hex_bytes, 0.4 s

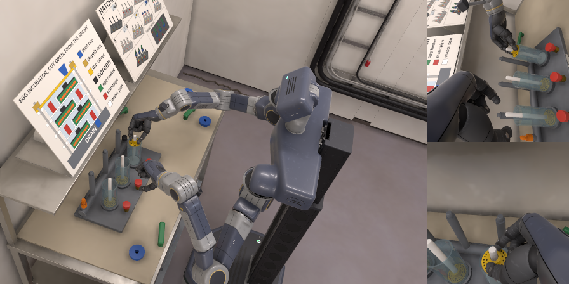R -81 1320 1126, -25 77 -59, -91 2 41, 7, tips 15 29 125, 16 60 126, 7 44 68, -9 40 60, -21 38 55. L -31 1231 869, -58 81 5, 17 18 -97, 25, tips 14 -19 124, 15 -75 126, 7 -44 74, -10 -40 66, -21 -39 60. Base. Camera 2344, 13 75 65, 99 -17 0

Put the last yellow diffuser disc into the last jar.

800800800800800800DC57F77738157E688B81B8008008008008008007F4806802800800800800800800BF4800800800800800800800800800800800800800800800800800800
